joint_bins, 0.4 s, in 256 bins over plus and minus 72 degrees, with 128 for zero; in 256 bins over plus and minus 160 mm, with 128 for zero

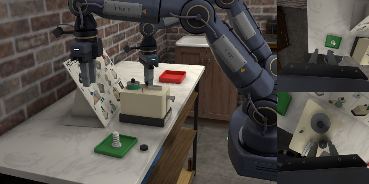R joints -38 42 -23 77 -4 70 -15, 515 -45 154, 0 0 -100, 59 -80 0, 36. L joints -11 40 -34 42 2 97 -15, 577 335 272, 0 0 -100, 0 -100 0, 30. Torso joints 512. Base. Camera 132 1123 555, 32 -88 -34, -94 -34 -3

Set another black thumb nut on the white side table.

117 133 108 128 143 129 210 82 128 128 128 128 128 128 128 69 128 128 128 128
